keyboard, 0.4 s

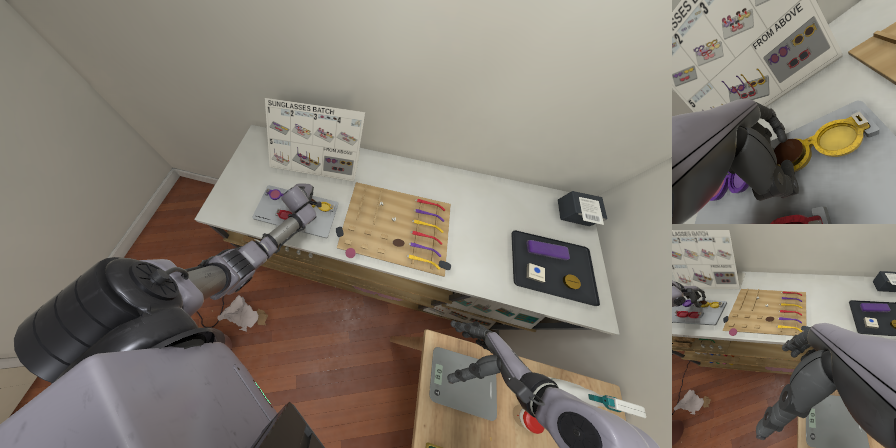R 268 583 -41, -57 82 -3, 44 34 83, 96, tips 15 -12 123, 26 105 124, 5 106 125, -16 106 122, -40 102 103. L -120 877 515, 0 100 0, -7 0 -100, 16, tips 16 -25 108, 23 -67 110, 5 -44 67, -12 -42 59, -27 -39 54. Base. Head 46 65. Camera 1727, 0 91 42, 100 0 0

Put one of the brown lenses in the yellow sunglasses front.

L> a1 f7 s1 l2 x2
